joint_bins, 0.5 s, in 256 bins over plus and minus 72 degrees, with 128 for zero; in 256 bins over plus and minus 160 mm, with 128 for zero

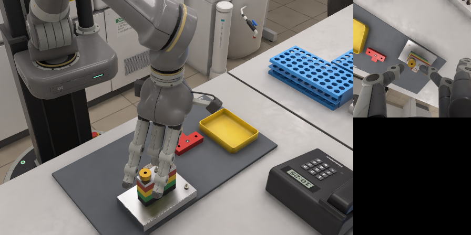R joints 6 34 14 64 -38 100 30, 699 26 157, 0 0 -100, 59 -81 0, 37, tips 0 -31 176, 30 119 162, 0 29 178, -30 119 162. Torso joints 594. Base. Camera 1232 -297 769, -64 41 -65, 53 85 2

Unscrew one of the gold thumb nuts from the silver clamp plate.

128 127 128 133 130 121 131 52 128 131 128 128 128 129 128 125 128 128 128 129 128 128 128 128
